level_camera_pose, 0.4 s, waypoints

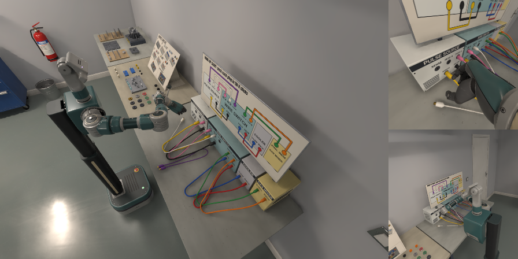R -88 958 1024, 29 86 42, 85 -3 -53, 21, tips 14 22 124, 15 72 125, 6 43 74, -10 40 66, -21 39 60. Base. Camera 1979, 0 76 65, 100 -1 0
R478739506529586542585497447021t500500500i500500500m500500500r500500500l500500500 B500500500

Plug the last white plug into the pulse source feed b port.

R476762516523584549593497462021 B500500501
